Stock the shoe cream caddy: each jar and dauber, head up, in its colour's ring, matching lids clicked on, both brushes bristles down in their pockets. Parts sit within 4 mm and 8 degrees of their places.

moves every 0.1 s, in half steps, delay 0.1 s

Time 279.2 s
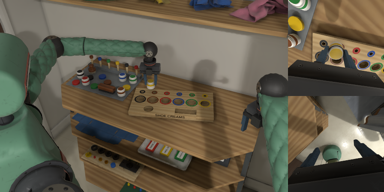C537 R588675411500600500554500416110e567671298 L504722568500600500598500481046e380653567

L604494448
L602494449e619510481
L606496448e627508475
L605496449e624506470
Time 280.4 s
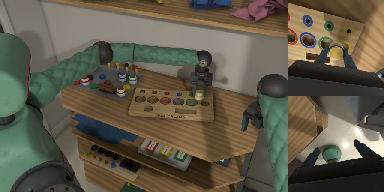C537 R588675411500600500554500416110e567670297 L568723537500600500598500481046e443657547

L515520493
hold
hold
hold
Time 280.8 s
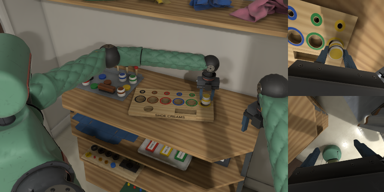C537 R588675411500600500554500416110e567670298 L572727536500600500598500481046e445658546

L499496498500498500500
hold
L496498501
L494502502
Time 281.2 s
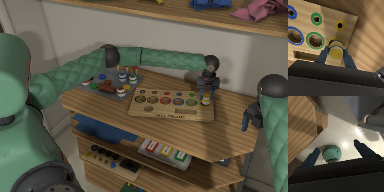C537 R588675411500600500553500415110e567670297 L572727535500600500598500482046e445659545

L491506502
L493508501
L496508501
L497508500
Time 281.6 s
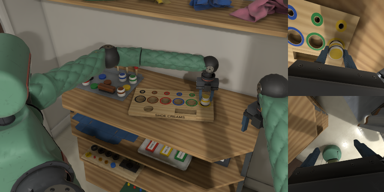C537 R588675411500600500554500416110e567670297 L571729536500600500598500482046e445660546

L497510500
L497510500
L498508501
L497508500
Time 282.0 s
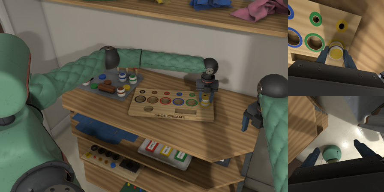C537 R588675411500600500553500416110e567670297 L572731536500600500598500482046e445661545

L497508500
L497508500500500500510
L497504500
hold
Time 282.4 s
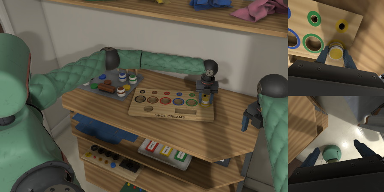C537 R588675411500600500554500416110e567670297 L572733536500600500598500482046e445662545

hold
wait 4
L497498502
L495498504
hold
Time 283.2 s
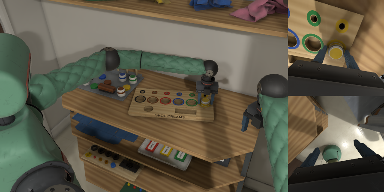C537 R588675411500600500554500416110e567670297 L571734536500600500598500482056e445662545

hold
hold
L497488500
L497480500
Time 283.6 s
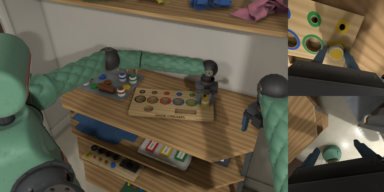C537 R588675411500600500554500416110e567670297 L571733536500600500598500482056e445662545

L497470500
L494466502500500500505e512488493
L475456514e496482505
L455452530e469482519
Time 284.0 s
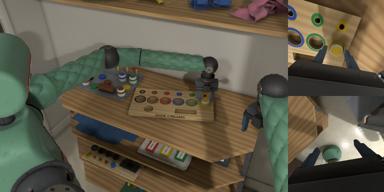C537 R588675411500600500554500416110e567670297 L570727537500600501598500482061e443658547

L427462549e446492532
L408478561e425498537
L400488567e423500537
L399490568e416500535
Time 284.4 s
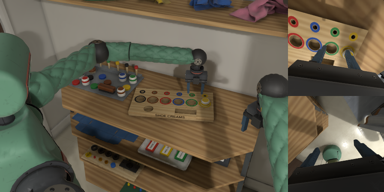C537 R588675411500600500554500416110e567670297 L553722548500600501598500482061e426655556

L399490565e418500531
L399490565
L399492565500502500500
L397494567
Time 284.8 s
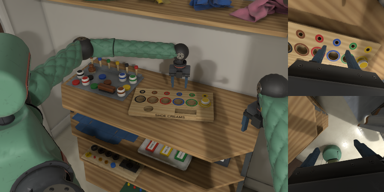C537 R588675411500600500553500415110e567670297 L533720562500600501598500482061e406654563

L399496565e424500516
L402496566498500501500e429498512
L402496566e425494510
L401500564
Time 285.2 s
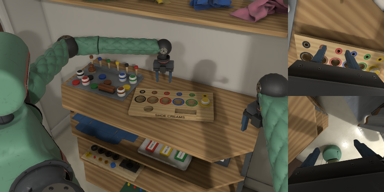C537 R588675411500600500553500416110e567670297 L513720576500600500598500481061e386653566

L399500565
L401500564
L401502564e433500499
L401502564e435494497
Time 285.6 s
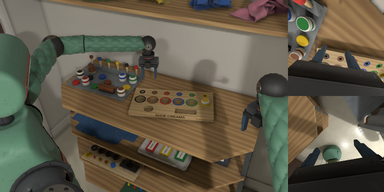C537 R588674411500600500553500416110e567670298 L493721590500600500598500481061e368653567

L402502566
L405508561
L427514546
L452524529
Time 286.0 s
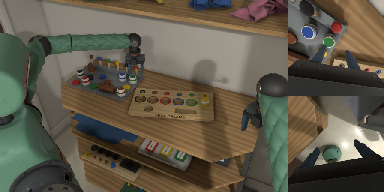C537 R588674411500600500553500415110e567670298 L474723602500600500598500481061e353652566

L477516513
hold
hold
L500496497
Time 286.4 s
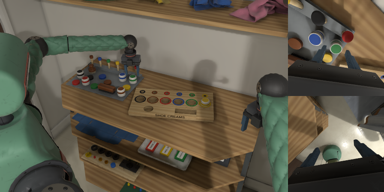C537 R588675411500600500553500416110e567670297 L471726604500600500598500481061e351652565

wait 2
L502496496
hold
L501496494
hold
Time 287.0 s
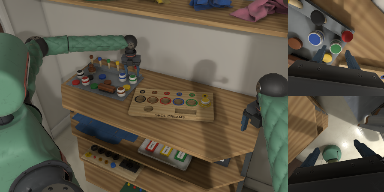C537 R588675411500600500554500416110e567670298 L472726604500600500598500481061e351652565

hold
hold
L500506497
L498518497
L498528497
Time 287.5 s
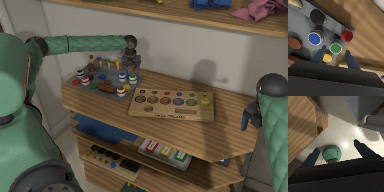C537 R588674411500600500553500416110e567670298 L472727604500600500598500481061e352653565

L499532498
L500526497
L500516497
L498506497
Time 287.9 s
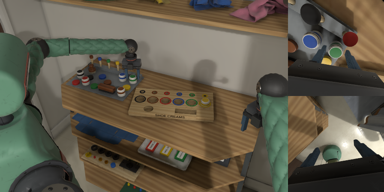C537 R588675411500600500553500416110e567670298 L472734604500600500598500481061e352655565

hold
hold
L500494497500500500479
hold
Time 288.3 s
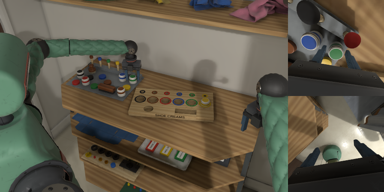C537 R588674411500600500553500416110e567670298 L471735604500600500598500481061e352655565

hold
hold
L499496498
L499496498502500499493e514498502
L499496498502500499504
